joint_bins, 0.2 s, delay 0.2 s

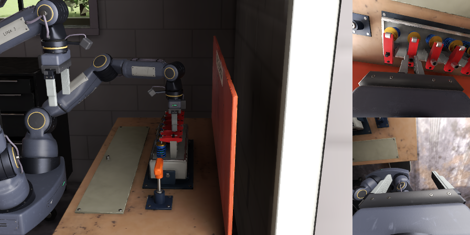R joints -114 15 -118 71 -8 114 -7, 309 -276 437, 0 0 -100, 0 -100 0, 110. L joints 5 49 35 53 -45 92 -152, 604 172 187, 0 0 -100, -8 100 0, 14. Torso joints 587. Base. Camera 672 -1367 738, -4 95 -32, 100 4 -1

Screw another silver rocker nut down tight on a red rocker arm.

128 128 128 128 128 128 128 255 128 128 128 128 128 128 123 66 128 128 128 128
